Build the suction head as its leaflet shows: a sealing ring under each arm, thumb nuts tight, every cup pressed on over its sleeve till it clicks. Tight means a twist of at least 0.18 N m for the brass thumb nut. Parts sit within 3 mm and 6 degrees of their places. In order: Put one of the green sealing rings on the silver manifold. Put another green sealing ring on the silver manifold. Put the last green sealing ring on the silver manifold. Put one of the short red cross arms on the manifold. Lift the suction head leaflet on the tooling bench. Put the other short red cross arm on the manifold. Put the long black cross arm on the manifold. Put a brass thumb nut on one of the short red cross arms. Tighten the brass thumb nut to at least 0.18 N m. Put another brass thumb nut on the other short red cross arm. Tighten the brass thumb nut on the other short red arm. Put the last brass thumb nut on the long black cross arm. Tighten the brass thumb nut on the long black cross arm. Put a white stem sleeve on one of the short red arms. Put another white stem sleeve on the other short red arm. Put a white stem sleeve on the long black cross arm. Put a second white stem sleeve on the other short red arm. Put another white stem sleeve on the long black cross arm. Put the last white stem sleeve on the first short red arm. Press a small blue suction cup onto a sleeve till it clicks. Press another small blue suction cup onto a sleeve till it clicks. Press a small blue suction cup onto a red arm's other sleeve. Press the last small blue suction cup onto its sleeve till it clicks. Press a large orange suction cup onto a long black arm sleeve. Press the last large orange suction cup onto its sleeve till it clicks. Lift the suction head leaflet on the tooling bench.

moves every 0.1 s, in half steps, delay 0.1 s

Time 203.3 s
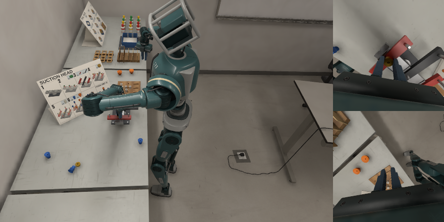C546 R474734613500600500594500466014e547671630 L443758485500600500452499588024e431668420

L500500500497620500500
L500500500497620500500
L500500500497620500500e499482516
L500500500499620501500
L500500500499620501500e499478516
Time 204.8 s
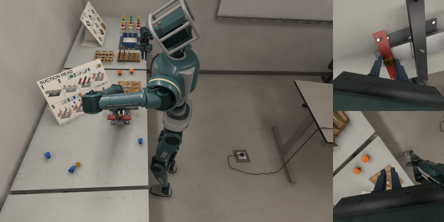C546 R474734613500600500594500466014e547671630 L444758485500600500535500594033e431667421

L500500500501380499500e501520490
L500500500500380500500
L500500500500380500500
L500502500501378501500e503518489
L500502500501380501500
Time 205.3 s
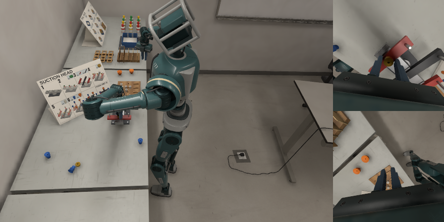C546 R474734613500600500594500466014e547671630 L443758486500600500440500580033e432673418

L500500500501380499500
L500500500501380499500e504518490
L500500500500380500500
L500500500501380501500
L500500500501380501500e506522492
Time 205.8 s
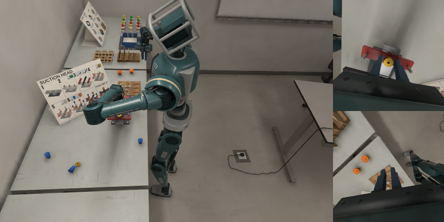C546 R474734613500600500594500466014e547671630 L443759486500600500404500471033e433678416

L500500500500380500500
L500500500500380500500e504518496
L500500500500380500500
L500500500500380500500
L500502500501380501500e507522493
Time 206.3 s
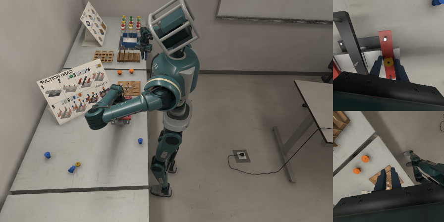C546 R474734613500600500594500466014e547671630 L443758486500600499473499404033e435684414

L500500500501378501500
L501500501500378500500
L503500500501388499500e507518496
L500500500500430500500
L500500500500474500500
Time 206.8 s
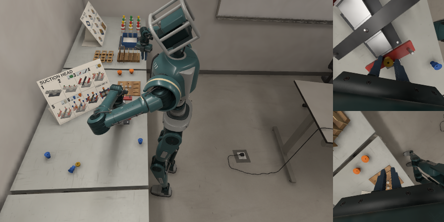C546 R474734613500600500594500466014e547671630 L444759486501600500580499441033e437690412

hold
L500500500
L500500500500508500481
L500500500500548500500
L500500500500592500500
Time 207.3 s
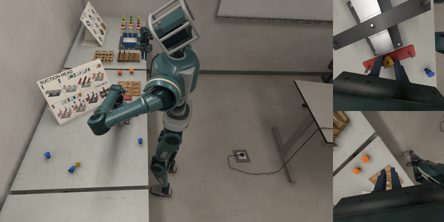C546 R474734613500600500594500466014e547671630 L444759486501600500586499449029e437690412

L500500500500614500500e492476506
L500500500500618500500
L500500500499620501500
L500500500499618501500
L500500500499618501500e491472508
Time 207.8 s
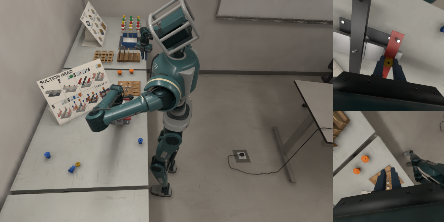C546 R474734613500600500594500466014e547671630 L443759486500600500505500400023e435686413

L500500500497618500500
L500500500497618500500
L500500500499618501500
L500500500499618501500
L500500500499618501500e494478511
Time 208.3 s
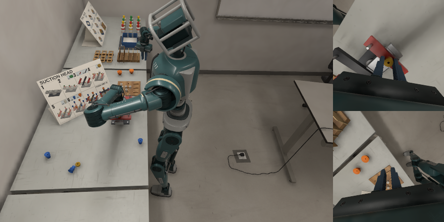C546 R474734613500600500594500466014e547671630 L443759486500600500414500449023e434680415

L500500500499618501500
L500500500499618501500
L500500500499618501500e494476511
L500500500499618501500
L500500500499618501500
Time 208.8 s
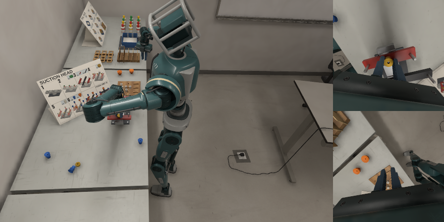C546 R474734613500600500594500466014e547671630 L443759485500600500410500543023e432674417

L500500500499618501500
L500500500499618501500e496476513
L500500500499618501500
L500500500499618501500
L500500500499618501500
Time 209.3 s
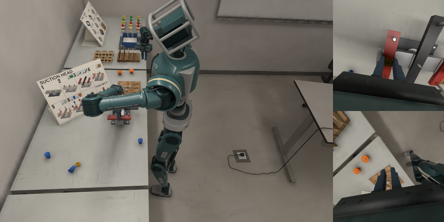C546 R474734613500600500594500466014e547671630 L443759486500600501497499600023e431669420

L500500500499618501500
L500500500499618501500e497476517
L500500500499618501500
L500500500499602501510
L500500500499522501500
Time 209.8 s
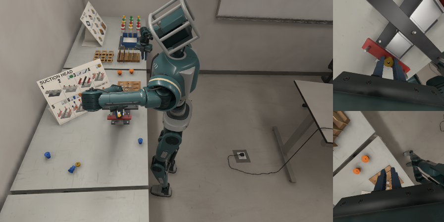C546 R474734613500600500594500466014e547671630 L443759486501600501587499549023e431664423

L500498500499434501500
L500498500500392500500
L500500500501384501500e501514490
L500502500501384501500
L500500500500384500500
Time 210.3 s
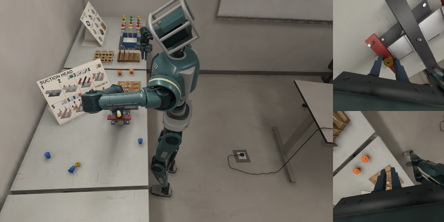C546 R474734613500600500594500466014e547671630 L444759486500600500565500576033e431666422

L499500499501384499500
L497500500501384501500e501514490
L500500500501384501500
L501500501500384500500
L500502500501384499500e503518492
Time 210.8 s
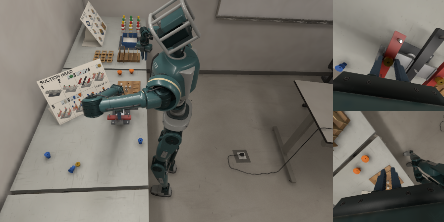C546 R474734613500600500594500466014e547670630 L443759486499600500465500594033e432671419

L499500499503384500500
L500500500501384501500
L501500501500384500500
L500500500500384500500e503518494
L499500499500384500500
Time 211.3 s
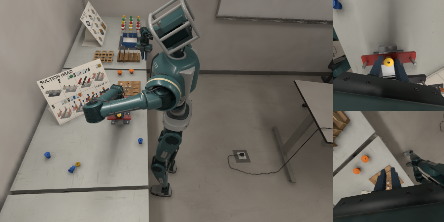C546 R474734613500600500594500466014e547671630 L443759486500600500401500513033e433677417

L500500500501384501500
L501500499501384501500e506520492
L503500500503386500500
L500500500501386499500
L500502500500384500500e504518496
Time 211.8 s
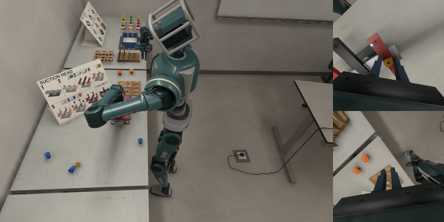C546 R474734613500600500594500466014e547671630 L444759485500600500441500419033e434682414

L500502500500384500500
L501500501500384500500
L500500500500384500500e506518494
L500500500501384501500
L500500500500392500500
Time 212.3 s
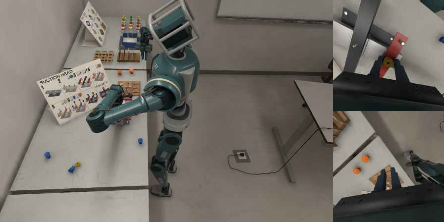C546 R474734613500600500594500466014e547671630 L444759486501600500533499406033e436687413

L500500500500432500500
L500500500500474500500
L500500500
hold
L500500500500508500481
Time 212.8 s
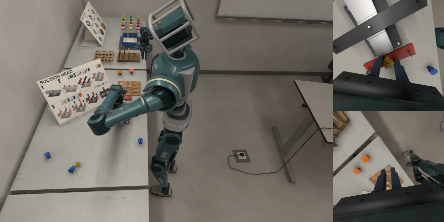C546 R474734613500600500594500466014e547671630 L444759486500600500582500443033e437691412

L500500500500546500500
L500500500500586500500e493480507
L500500500500604500500
L500500500499606499500
L500500500497608500500e491478508
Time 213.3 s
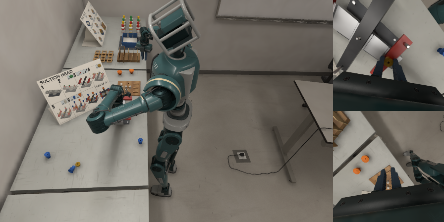C546 R474734613500600500594500466014e547671630 L443759486500600500543500410024e436687413

L500500500499608501500
L500500500500608500500
L500500500500608500500
L500500500499608501500e493478510
L500500500499606501500
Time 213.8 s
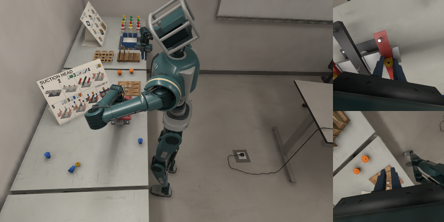C546 R474734613500600500594500466014e547671630 L443759486500600500456500410024e434683414

L500500500499606501500
L500500500499608501500
L500500500499608501500e494478511
L500500500499604501500
L500500500500588500500
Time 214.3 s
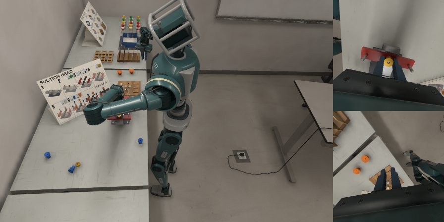C546 R474734613500600500594500466014e547671630 L443759486500600500400500497024e433677416

L500500500500574500500
L500500500500566500500
L500500500499562501500e496482507
L500500500499562501500
L500500500500564500500
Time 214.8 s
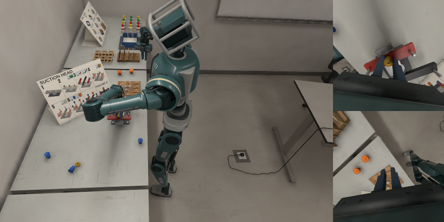C546 R474734613500600500594500466014e547671630 L443759486499600500422499562024e432674418

L500500500499564499500
L500500500499560499500
L500500500500480500500
hold
hold
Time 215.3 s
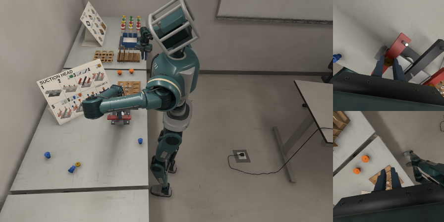C546 R474734613500600500594500466014e547671630 L444759486500600500448500585024e432672418

hold
hold
L500500500500506500500
L500500500500516500500
hold
L500500500501508501500
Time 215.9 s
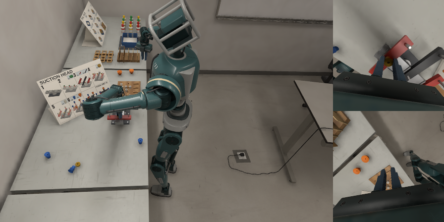C546 R474734613500600500594500466014e547671630 L443759486500600500444500583023e432673418

hold
hold
L500500500500504500511
hold
hold
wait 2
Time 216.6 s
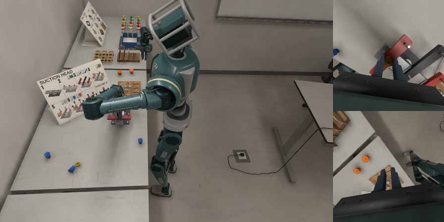C546 R474734613500600500594500466014e547671630 L443759486500600500446500584023e432673418

hold
L500498500
L500488500
L499476499
L494464492
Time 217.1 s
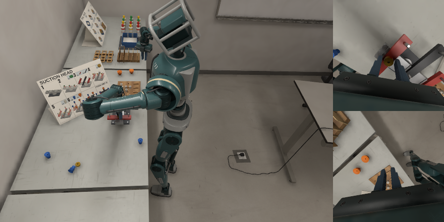C546 R474734613500600500594500466014e547671630 L444758486500600501447499585034e432672418

L489456480500498500500e511468472
L470470453500494500500e523472446
L454490425500488500500e537488424
L442510405500480500500e547500414
L435518395500476500500
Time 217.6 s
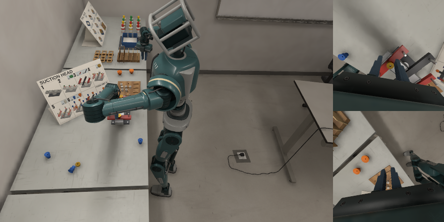C546 R474734613500600499594500466014e547671630 L437750476499600501443499582034e437666406

L431524391499472499500
L431526388499472499500
L431526388499472501500
L432524390499472501500e540506460
L431522391500472500500e528502475
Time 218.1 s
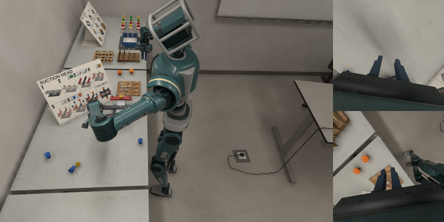C546 R474734613500600500594500466014e547671630 L419756447500600501425499566034e451669387

L431522391500472500500
L435524395499474501500
L441522404499478501500
L449520421500486500500
L461518438500492500500
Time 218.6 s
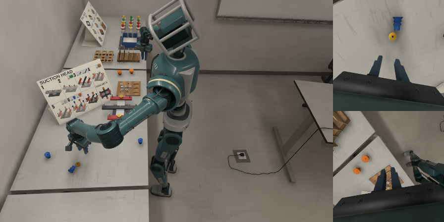C546 R474734613500600500594500466014e547672630 L402763419500600500411500546034e456671382

L475518460
L486514477
L494508492499500501500
hold
hold
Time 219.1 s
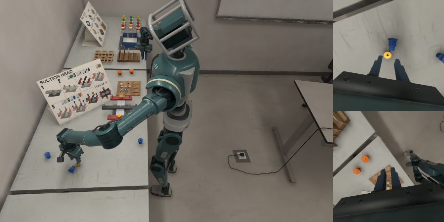C546 R474734613500600500594500466014e547672630 L395767409500600500410500543034e455674383

hold
L500512500
L501524499500502500500
L504534499
L504538499499502499500
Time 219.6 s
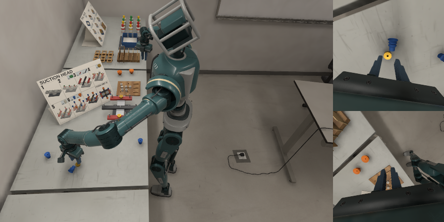C546 R474734613500600500594500466014e547672630 L396769409500600500410500543034e455675384

L503534500
L500526500500500500500
L499518499
L500512500500500500480
L500506500
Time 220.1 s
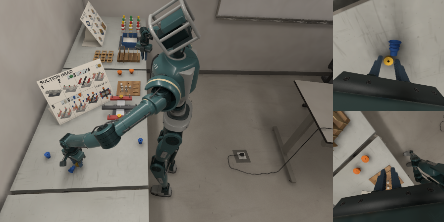C546 R474734613500600500594500466014e547672630 L396777409500600500410500544034e452678386

hold
hold
hold
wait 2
L500490500
L500476500e506482494
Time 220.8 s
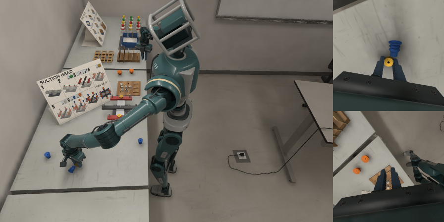C546 R474734613500600500594500466014e547672630 L396778409500600500410500544023e452679387

L500454500
L503436506500496500500
L514424528500484500500
L524422555500470500500
L532436575501452499500
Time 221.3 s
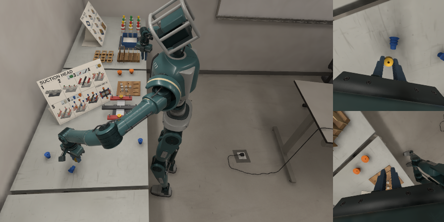C546 R474734613500600500594500466014e547671630 L397765411500600500408500539023e456672383

L538456584501436499500
L538472584500426500500e490482510
L535480581500424500500
L535482578501424499500
L537484579503426500500
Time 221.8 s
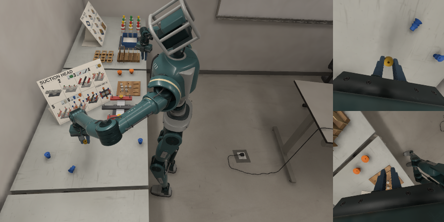C546 R474734613500600500594500466014e547672630 L407753432500600499401500483023e455668384

L537488579501426501500
L534488579500426500500
L534488579501424499500e466490537
L537488579503424500500e465488544
L537486579501426501500
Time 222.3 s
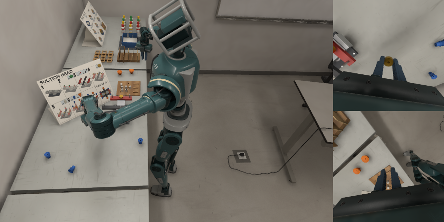C546 R474734613500600500594500466014e547671630 L416749453500600500435500424023e447666391

L535486578500426500500
L535486578501424499500
L537488579501424499500
L537488579500426500500
L537488579501424501500e469492565
